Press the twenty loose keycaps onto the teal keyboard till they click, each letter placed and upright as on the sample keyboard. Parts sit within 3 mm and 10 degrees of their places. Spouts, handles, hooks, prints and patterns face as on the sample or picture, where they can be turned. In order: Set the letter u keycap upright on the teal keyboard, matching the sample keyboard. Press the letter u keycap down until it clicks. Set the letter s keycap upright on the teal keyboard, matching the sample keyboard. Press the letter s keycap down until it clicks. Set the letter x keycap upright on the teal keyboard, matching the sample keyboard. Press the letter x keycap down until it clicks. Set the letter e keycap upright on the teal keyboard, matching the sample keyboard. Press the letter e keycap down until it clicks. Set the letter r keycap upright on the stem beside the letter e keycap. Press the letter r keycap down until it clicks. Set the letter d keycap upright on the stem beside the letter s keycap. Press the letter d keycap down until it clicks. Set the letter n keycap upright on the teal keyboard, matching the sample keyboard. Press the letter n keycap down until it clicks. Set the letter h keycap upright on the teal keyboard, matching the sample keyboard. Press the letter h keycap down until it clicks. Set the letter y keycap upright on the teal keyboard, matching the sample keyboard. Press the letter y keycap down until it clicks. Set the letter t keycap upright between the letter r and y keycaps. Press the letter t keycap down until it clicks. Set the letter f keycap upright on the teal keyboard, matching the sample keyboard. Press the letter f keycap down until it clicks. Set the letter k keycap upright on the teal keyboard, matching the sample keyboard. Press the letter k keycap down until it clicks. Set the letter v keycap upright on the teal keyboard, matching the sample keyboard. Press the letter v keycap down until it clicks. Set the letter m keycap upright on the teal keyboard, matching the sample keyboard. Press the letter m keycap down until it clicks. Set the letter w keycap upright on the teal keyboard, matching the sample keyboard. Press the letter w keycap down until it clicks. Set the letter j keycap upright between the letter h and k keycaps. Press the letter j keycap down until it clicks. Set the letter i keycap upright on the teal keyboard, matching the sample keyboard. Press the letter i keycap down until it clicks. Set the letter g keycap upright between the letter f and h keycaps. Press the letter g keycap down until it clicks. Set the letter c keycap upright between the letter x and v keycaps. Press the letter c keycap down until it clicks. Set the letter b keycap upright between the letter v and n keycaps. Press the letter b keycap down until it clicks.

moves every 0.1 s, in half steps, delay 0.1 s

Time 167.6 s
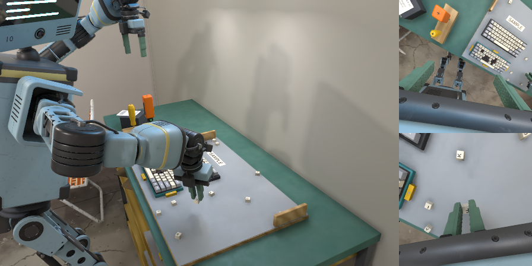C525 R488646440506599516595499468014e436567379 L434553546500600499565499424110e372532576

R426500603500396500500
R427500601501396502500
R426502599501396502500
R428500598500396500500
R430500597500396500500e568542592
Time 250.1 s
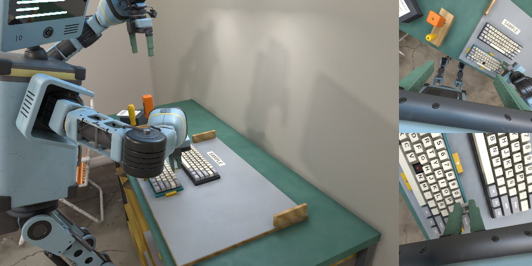C525 R467646484498599517595497531014e464582399 L441553546500600499565500424110e379532577

R411512555499494503500e533544573
R429516543500494500500
R452514530
R476510515501498502500
R492504506
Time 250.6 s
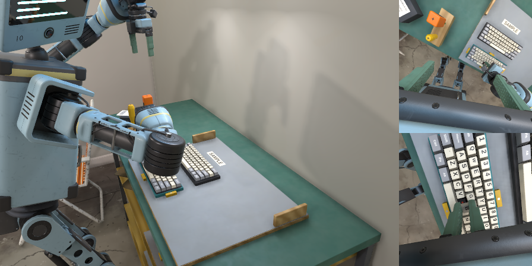C525 R446649498496599516593498537014e472593416 L441553547500600499565499424110e379532577

hold
R500500500
hold
R499500498500494500500
R498502496500488500500
R499510498500490500500
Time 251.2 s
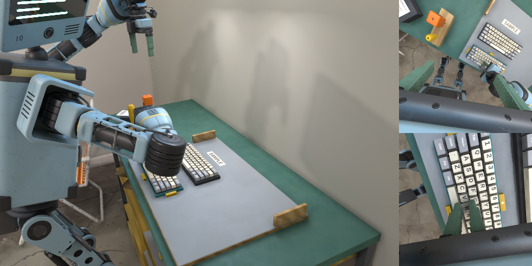C525 R444649498495598516592498540014e472593417 L441553547500600499565499424110e379532577

R499516498
R500514500
hold
hold
R500500500500500500514
